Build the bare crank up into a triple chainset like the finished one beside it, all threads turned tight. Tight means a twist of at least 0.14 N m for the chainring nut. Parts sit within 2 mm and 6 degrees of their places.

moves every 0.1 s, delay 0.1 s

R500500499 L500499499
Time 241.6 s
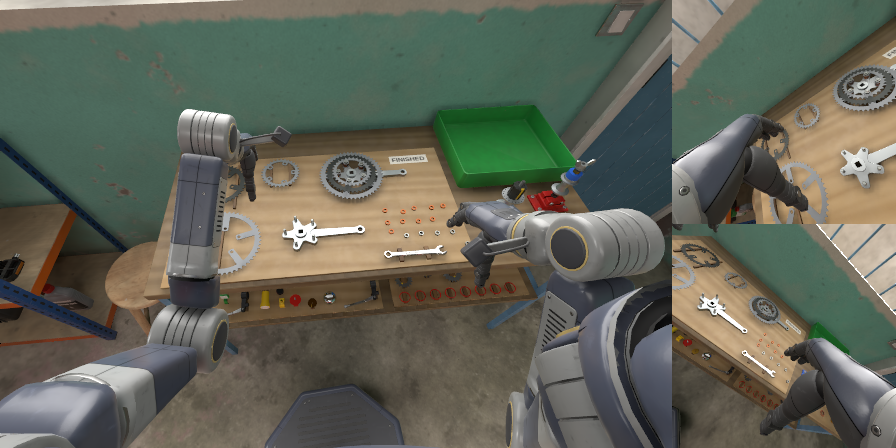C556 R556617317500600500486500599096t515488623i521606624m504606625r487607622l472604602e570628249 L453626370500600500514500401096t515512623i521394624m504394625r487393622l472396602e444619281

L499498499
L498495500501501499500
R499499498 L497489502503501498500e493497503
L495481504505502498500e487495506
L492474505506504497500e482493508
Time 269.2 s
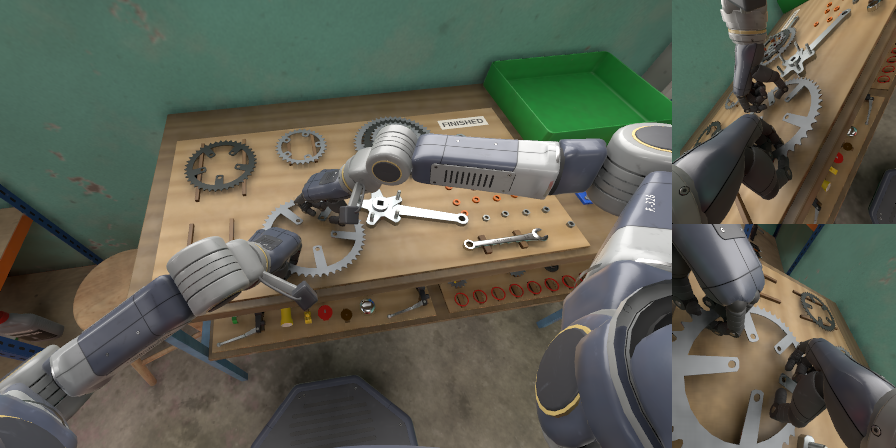C556 R493632344500600500408500540017t517525606i517569607m506544575r490540566l478539559e591567314 L477630313500600500464500407000t517460607i519449608m507455563r489457556l478458551e402614263

hold
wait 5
R499499499
hold
hold
hold
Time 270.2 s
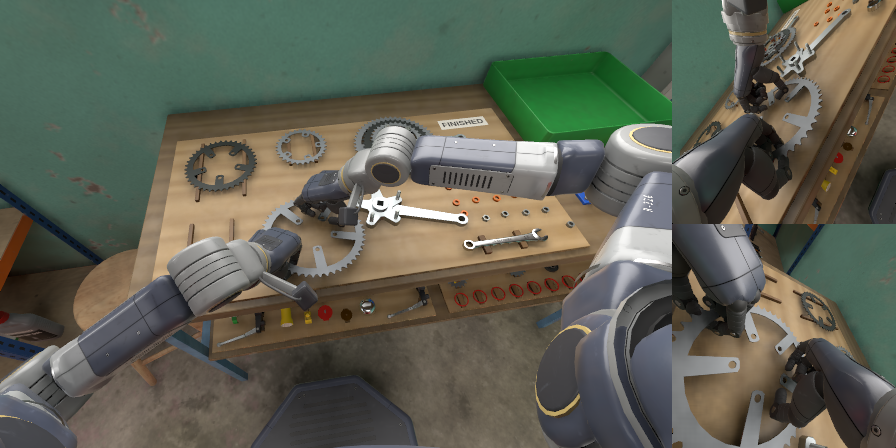C556 R492632344500600500408500540017t517525606i517569607m506544575r490540566l478539559e591567314 L477630313500600500464500407000t517460607i519449608m507455563r489457556l478458551e402614262

R500500499t500505500i500495500
hold
hold
Ri500495500
Rt500501500
Rt500501500i500495500
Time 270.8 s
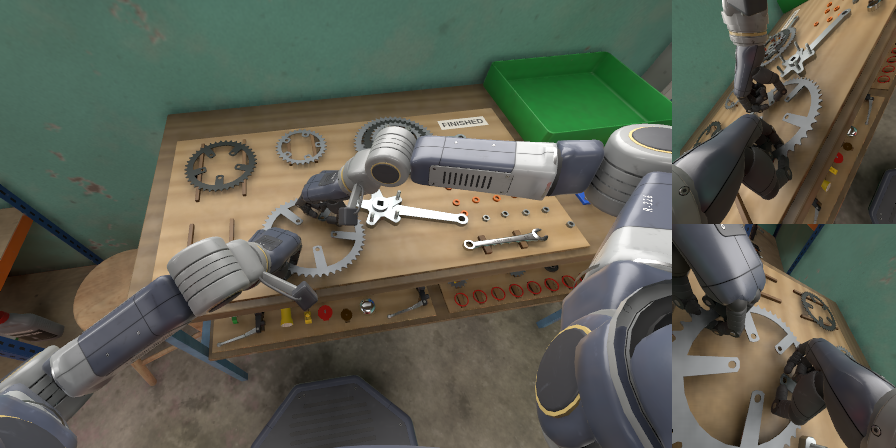C556 R492632344500600500408500540009t517530606i518563608m506544575r490540566l478539559e591567314 L477630313500600500464500407000t517460607i519449608m507455563r489457556l478458551e402614262

Rt500503500i500495500
Rt500504500i500501500
Rt501503499i501497498m500500499
Rt501507497i501493496m500500497r500500497l501500498
Rt501510495i502488494
Rt501508496i502491496m500500497r500500497l501500497
Rt501505498i501493497m500500497r500500497
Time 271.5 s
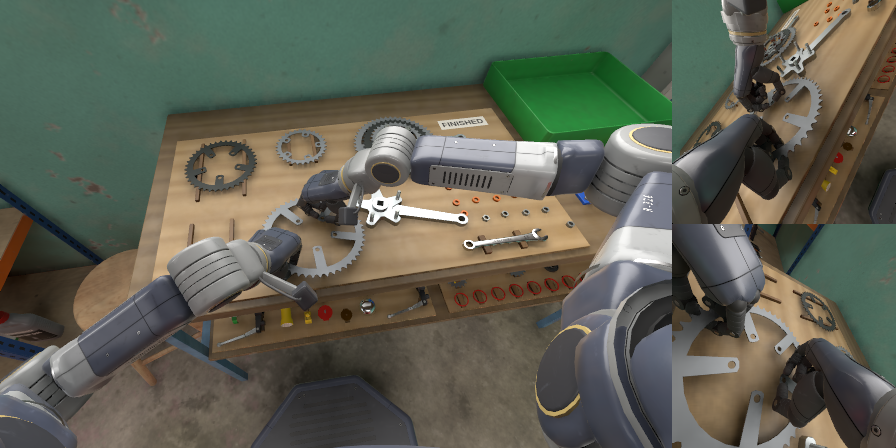C556 R492632344500600500408500540005t517533606i518560607m507544572r490540564l479539558e591567314 L477631313500600500464500407000t517460607i519450608m507455563r489457556l478458551e402614262

Rt501502500i501496499m500500497r500500497l500500498
Rt500502499m500500497r500501498l500501498
hold
hold
R500499499m500500501r500500501l500500501
R500497499 L501498499
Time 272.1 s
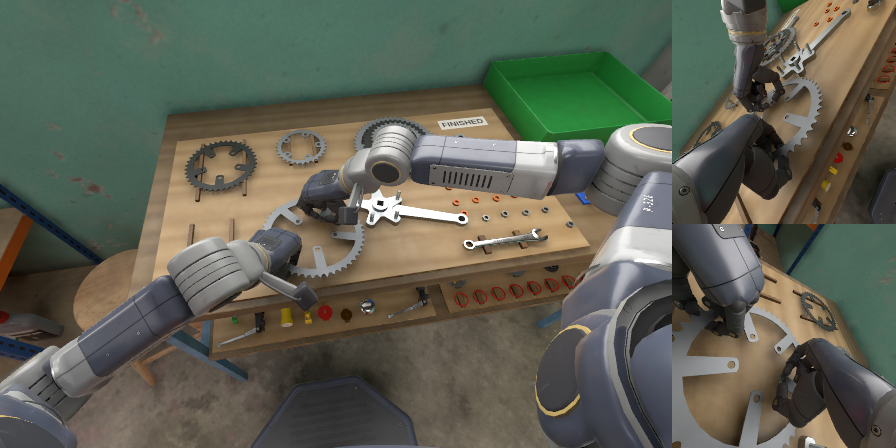C556 R492632344500600500408500540004t518533606i519560608m507544568r490541560l479540555e591567314 L477631313500600500464500407000t517460607i519450608m507455563r489457556l478458551e402614262

R500494500
R500492500 L500497499
R501489499 L500496499
R500487499 L500494498
R500486499 L500492499t502494497
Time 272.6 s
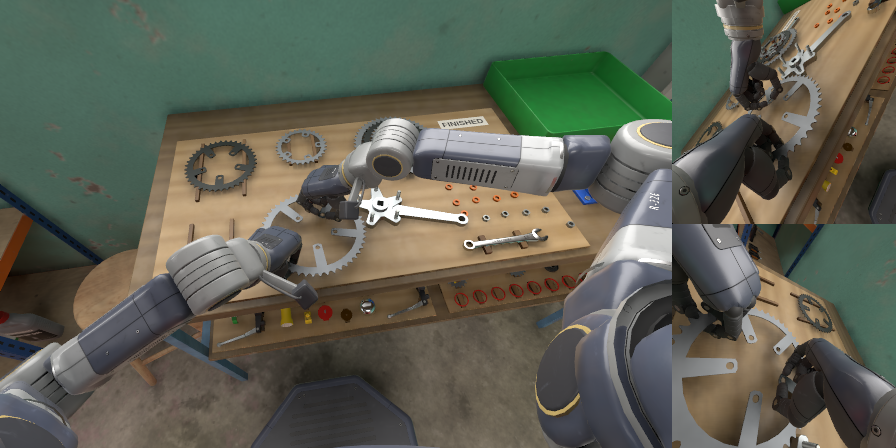C556 R493628344500600500408500540004t518533606i519560608m507544569r490541561l479540556e591565314 L478629313500600500464500407000t517460607i519450608m507455563r489457556l478458551e403614263

R500486499e500491501 L500491499t502493496i501506496
R501487499500501500500e502491500 L500491499500501500500t502491495i502507495
R502487499500502500500e503493499 L500490501500502500500t502490494i502508494
R507490501500504500500e505494497 L502491503500504500500t502489494i502509494
R512493503500506500500e507494495 L505494506500506500500t502488493i502510493
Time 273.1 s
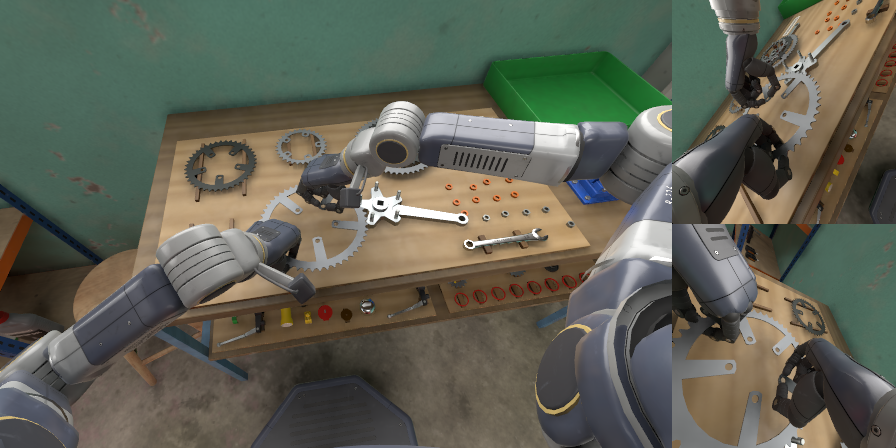C556 R493621345500600500409500542004t518533606i519560608m507544569r490541561l479540556e592561314 L478624314500600500462500408000t517459606i519450607m507455563r489457556l478458551e403612267

R517495504500509500500e513496491 L508496510500508500500t502492496i502507496m500499497r500499498l500499498
R521496505500510500500e515495489 L511496512500510500500t501498499i500502499
R523497506500511500500 L512497513501511500500t501499499i501501499m500501501r501500500l501500500
R523498506500512500500 L512498514501512500500m500502504r500501503l501501503
R523498506500512500500 L512499515500512500500t501499498i501501499m500502505r500502504l501502504
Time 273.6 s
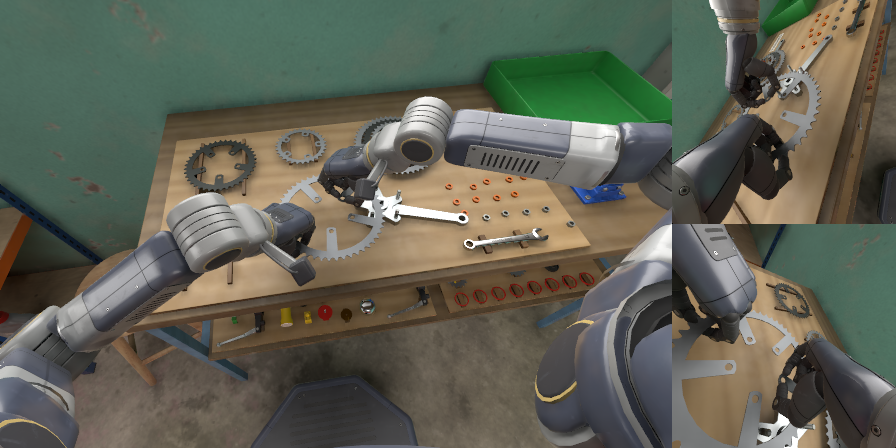C556 R504619348500600500418500558004t518533606i519560608m507544569r490541561l479540556e599558309 L483622320500600500446500416000t517460607i520449608m507455562r490457555l478458550e403608274

R524499505500512500500t500502499 L513499516500512500500i500501499m500501504r500501504
R524499505500512500500e513496487 L513499516500512499500m500500503l500501502
R523499505500512500500 L514499516500512499500
R523499506500511500500 L514499516501512500500
R523499505500511500500 L514499516501512500500m500500501r500501501l501500501
